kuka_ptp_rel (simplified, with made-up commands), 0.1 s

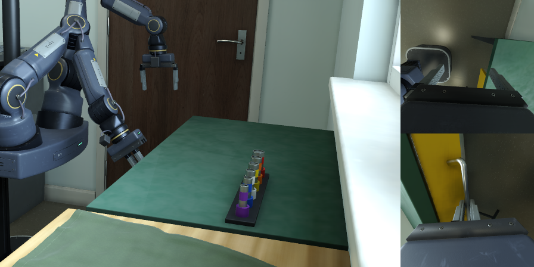R joints -76 81 -61 127 -39 -29 0, 450 -68 696, 62 0 -79, -79 -1 -62, 12. L joints -20 0 -31 112 -21 60 -92, 369 328 891, 10 0 -100, 100 0 10, 110. Torso joints 372. Base. Camera 912 -1481 1206, -20 95 -25, 97 22 6

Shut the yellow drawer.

R: PTP_REL {A1 0.44, A2 -0.13, A3 0.00, A4 -0.48, A5 -0.29, A6 0.20, A7 0.00}
R: GRIP(0.0)
L: GRIP(109.8)
